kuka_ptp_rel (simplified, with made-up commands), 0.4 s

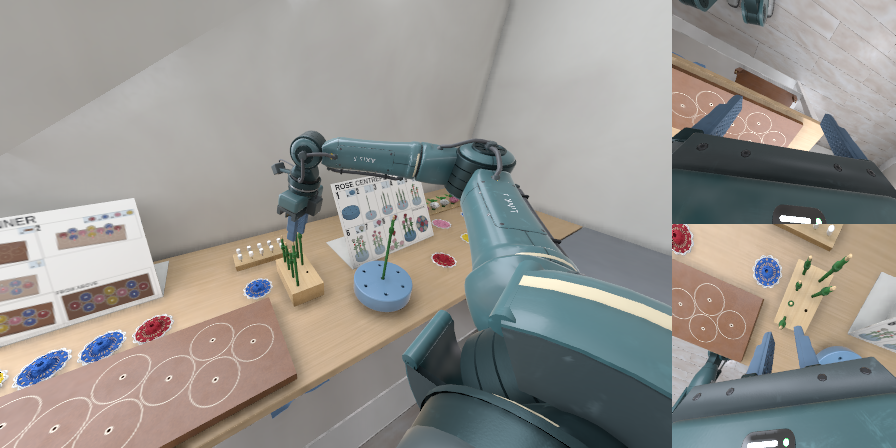R joints 115 60 -106 98 -81 79 15, 508 -309 230, 23 9 -97, 37 -93 0, 28. L joints 129 78 -112 124 -75 99 -134, 338 331 235, 0 0 -100, 0 100 0, 110. Torso joints 370. Base. Head -43 30. Camera 96 -61 523, 64 -59 -50, -68 -73 0

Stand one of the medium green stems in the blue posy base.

R: PTP_REL {A1 -0.44, A2 -0.85, A3 0.22, A4 -0.47, A5 0.17, A6 -0.57, A7 -0.06}
